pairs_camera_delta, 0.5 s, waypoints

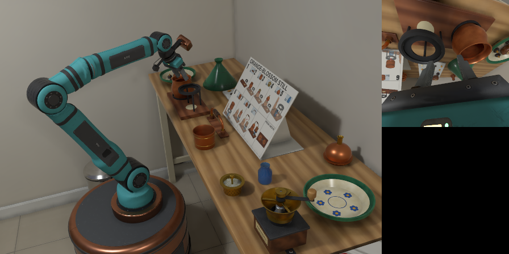R -44 -247 1818, 41 59 69, -66 -33 67, 52. Camera 872, -9 -86 -50

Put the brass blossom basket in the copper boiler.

position x=+52 y=+113 z=-187 rotation rx=+2.1 ry=+24.6 rz=+13.8
